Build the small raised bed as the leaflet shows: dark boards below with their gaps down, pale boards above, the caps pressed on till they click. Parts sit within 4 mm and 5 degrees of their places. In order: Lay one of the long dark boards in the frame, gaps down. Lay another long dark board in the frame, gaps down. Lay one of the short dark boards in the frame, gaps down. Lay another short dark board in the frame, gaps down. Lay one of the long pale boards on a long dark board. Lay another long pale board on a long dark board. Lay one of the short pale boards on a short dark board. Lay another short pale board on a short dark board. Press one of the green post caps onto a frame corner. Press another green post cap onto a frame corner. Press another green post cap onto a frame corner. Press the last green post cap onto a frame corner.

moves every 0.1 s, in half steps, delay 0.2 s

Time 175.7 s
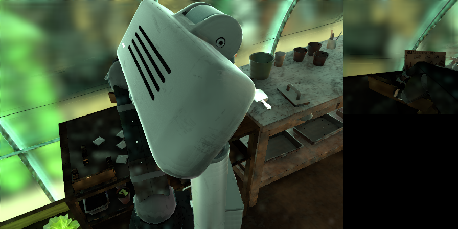C538 R437662513458589520540498592007t515535624i524556626m506558625e461576397

B514498418
B514498419
B514498420
B514498423
B513499427
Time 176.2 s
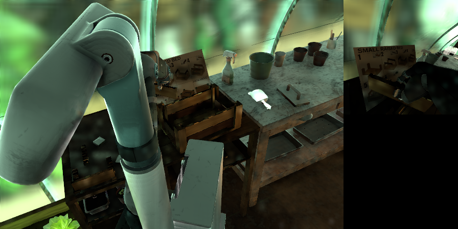C538 R477662520465589530564498577007t515535624i524556626m506558625e469576403

B512499431
B511499434
B510499440
R500498500 B509499447
B507499454
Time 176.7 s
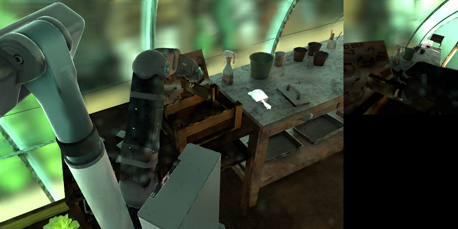C538 R518662516475589539583498556007t515535624i524556626m506558625e477576406

B506499461
R500500500 B505499469
B504499477
R498500501 B502499486
R497498499 B501499493
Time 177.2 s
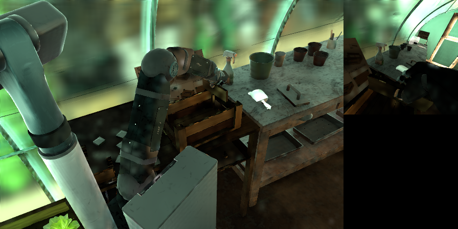C538 R536662511480589542589499545007t515535624i524556626m506558625e481576407

hold
hold
R500500500
hold
hold
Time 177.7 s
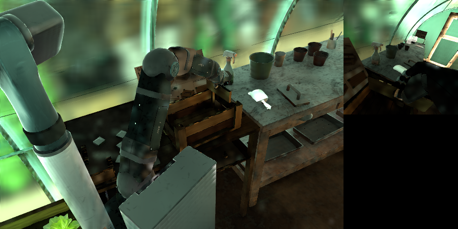C538 R538662510481589542590499544007t515535624i524556626m506558625e481575407

Rt503518494i497489496m500493498
hold
hold
hold
R512500516501502502500 B500500500
R525504534
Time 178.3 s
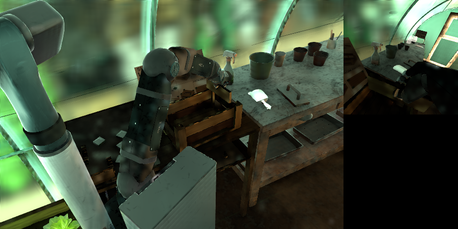C538 R538662510481589542590499544007t515535624i523556626m507558626e481575407

R542512554502504503500
R550518563503506505500
R539526549502506503500
R524528528
R511516510t504518494m499492496
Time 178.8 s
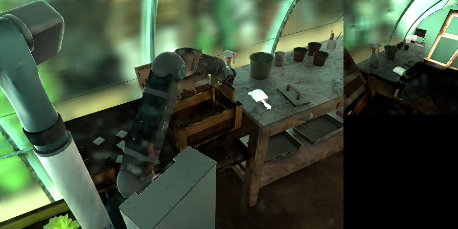C538 R547665522480588544591501541007t515535624i523556626m507558626e488586417

R504504502
hold
hold
hold
hold
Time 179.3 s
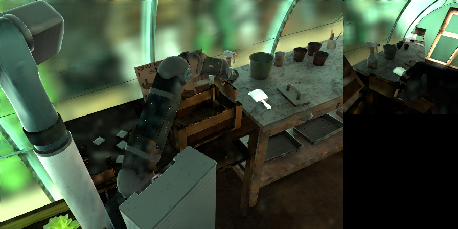C538 R549668524480587545592501540007t515535624i523556626m506557625e490588419

hold
R499506498
R499512498501498497500
R500516500
R500516500501498497500
R499516498
R499516498500500500500
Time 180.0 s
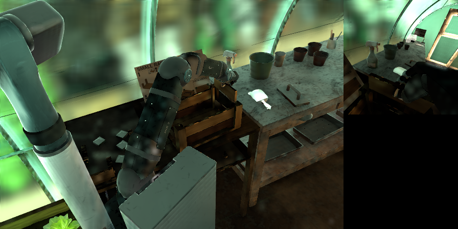C538 R549671524481587545591499541007t515535624i523556626m506557625e490589419

R500514500
R500514500
R500508500
hold
Rt502518494
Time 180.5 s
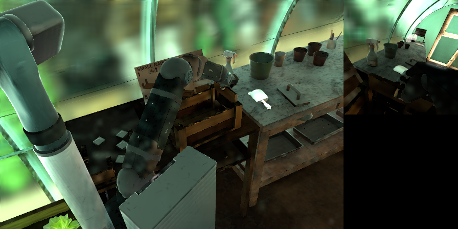C538 R549675524481587545591499541007t515535624i523556626m506557625e491590420

hold
hold
hold
hold
R500514500
R499532498501498497500
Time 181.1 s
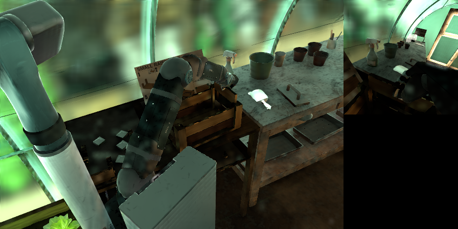C538 R549675524481587545591499541007t515535625i523556626m506557625e491590420

R497550499
R498556501501498497500
R500554500
R499542498
R499524498
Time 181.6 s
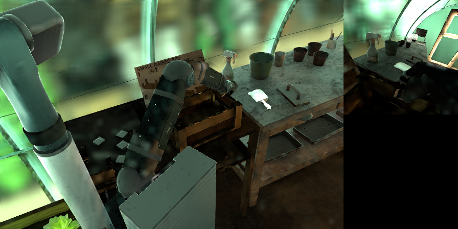C538 R548687524482588545591497542007t515535625i523556626m506557625e493595424

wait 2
Rt502514496i499492497m499494498
Rt501505499i500497499m500498499
Rt500499500i500501500m500501500
Rt500497500i499503500m500503500
Rt500495500i500505500m500505500
Rt500486499i500515499m500515500
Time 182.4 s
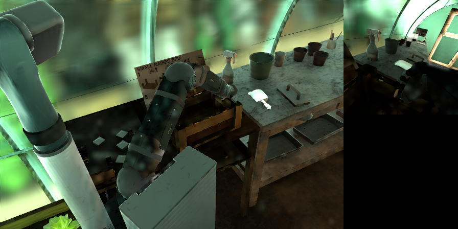C538 R548690524482588545591497542010t515533625i524558626m506558625e493596425

Rt500489499m500512500
Rt500493500i500509500
Ri500502500
hold
hold
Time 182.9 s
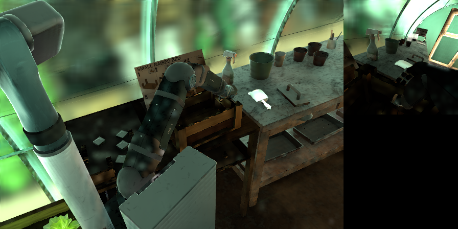C538 R548690524482588545591497542036t515521625i523572626m506572625e493596425

R500498500
R500494500
R500480500
R496462498
R476446491497496499500
R453442484497492499500
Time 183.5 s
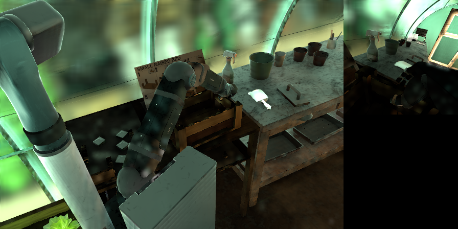C538 R548686524482588545591497542036t515521625i523572626m506572625e492594423

R431454476494488499500
R416472470492486498500
R407482468492484498500
R404486470492482498500
R401490469492480498500
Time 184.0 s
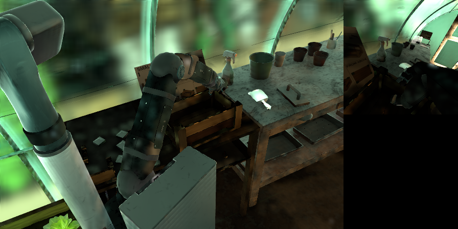C538 R528675516479590537585498553036t515521625i523572626m506572625e482581415

R403492468492480498500
R404490470492480498500
R408490472492480498500
R426494480493484500500
R449496487496490500500
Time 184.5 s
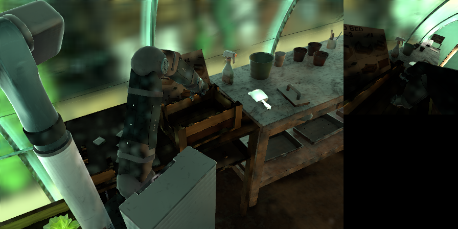C538 R504672507476593527574499567036t515521625i523572626m506572625e472572406

R471498495496494500500
hold
hold
hold
hold
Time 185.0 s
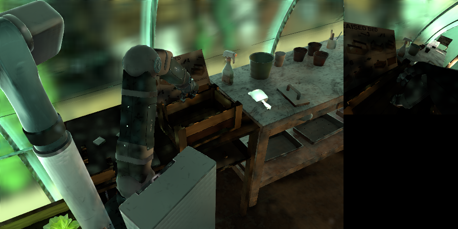C538 R499672505475594524572501570036t515521625i523572626m506572625e469571404

hold
B499500502
B497500509
B495500519
R499500498 B492500530
B489500540
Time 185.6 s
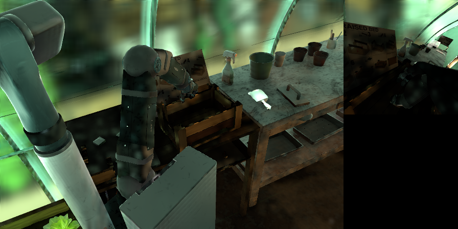C538 R495672506474594524570501572036t515521625i523572626m506572625e469571403

B486499549
R500498500 B483499556
B481499562
R499500498 B480499568
B479499575
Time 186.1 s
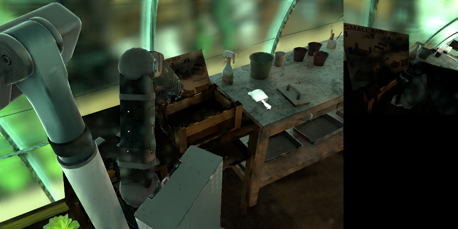C538 R476672504470594519557501582036t515521625i523572626m506572625e466571398

B478498578
B477498581
B476498581
R498500501 B476498580
B477498579
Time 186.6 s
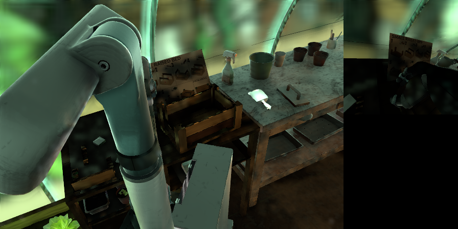C538 R440672492466594509528501596036t515521625i523572626m506572625e464571389

B478498576
R500500500 B479498571
B481499566
B483499559
B485499552
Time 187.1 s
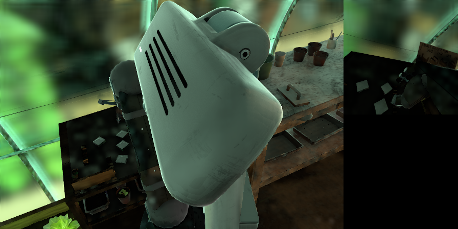C538 R415672475465594500503501600036t515521625i523572626m506572625e465571380

B488499544
R500500500 B490499535
B493499525
R501500502 B496499515
hold
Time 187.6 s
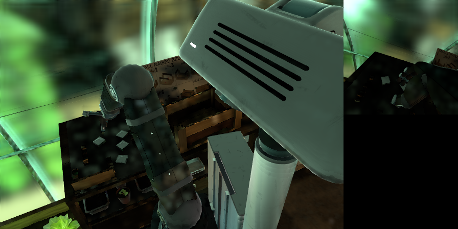C538 R402672460465594494486501599036t515521625i523572626m506572625e466571376

hold
hold
R500500500
hold
hold
